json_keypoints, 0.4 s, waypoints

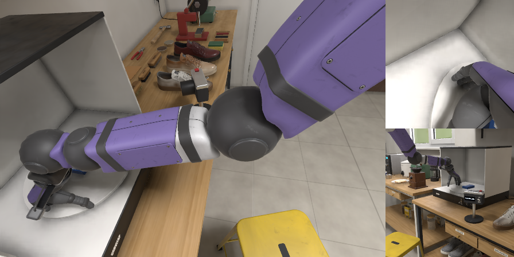R 606 117 101, -11 -2 -99, 98 17 -12, 93, tips 15 -14 120, 21 107 117, 3 112 120, -13 110 117, -29 105 96. Base. Camera 211 219 560, 21 -65 -73, -97 -22 -9
{"arm": {"points": [619.7, 119.7, 220.6, 550.8, 107.3, 107.9, 661.5, 126.4, 94.9], "thumb": [14.7, -14.2, 120.1], "index": [21.3, 107.1, 116.9], "middle": [3.3, 111.5, 120.1], "ring": [-12.7, 109.7, 117.1], "little": [-28.6, 105.2, 96.0]}, "base": [0.0, 0.0, 0.000]}

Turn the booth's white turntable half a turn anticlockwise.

{"arm": {"points": [614.4, 118.5, 214.9, 543.4, 105.9, 103.6, 653.8, 125.2, 88.4], "thumb": [14.7, -13.4, 120.0], "index": [21.3, 107.1, 116.8], "middle": [4.3, 107.0, 120.8], "ring": [-12.6, 109.9, 116.9], "little": [-28.6, 105.3, 95.7]}, "base": [-0.2, 0.0, 0.000]}
